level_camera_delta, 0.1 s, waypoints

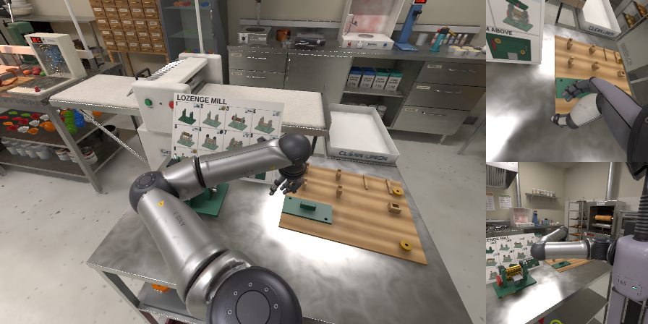R 102 469 429, -42 91 -1, 77 36 52, 36, tips 13 15 105, 20 64 105, 5 64 105, -8 34 55. Base. Head -78 40. Camera 605, 0 64 76, 100 0 0

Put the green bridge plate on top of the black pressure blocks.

R570510490510482505501t500500500i500500500m500500500r500500500 B500500500
